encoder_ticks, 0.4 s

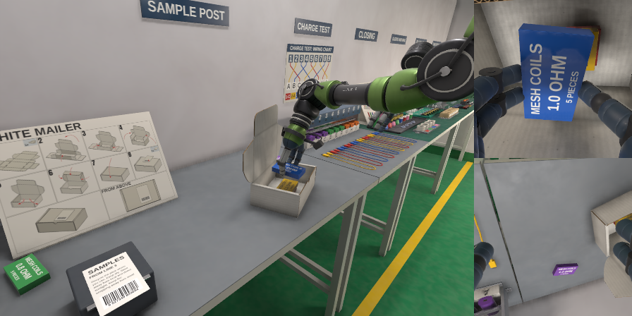R joints 2 -25 128 -25 -91 -78, 364 -244 209, 33 23 -91, 13 95 29, 113, tips 0 -66 145, 12 64 147, -12 65 147. L joints -27 20 62 -34 -87 -60, 577 33 104, 19 -15 -97, 8 99 -14, 47, tips 0 31 145, 12 -34 146, -12 -33 147. Torso joints 829. Base. Camera 297 755 432, 51 -78 -37, -83 -55 0
2069,1762,3503,1760,1016,1156,113,0,-66,145,12,64,147,-12,65,147,1746,2280,2756,1666,1057,1367,47,0,31,145,12,-34,146,-12,-33,147,829,0,0,2048

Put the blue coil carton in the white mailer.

2068,1761,3503,1760,1016,1156,114,0,-66,145,12,65,147,-12,65,147,1713,2377,2487,1586,1130,1468,32,0,18,143,12,-25,145,-12,-19,144,829,0,0,2048
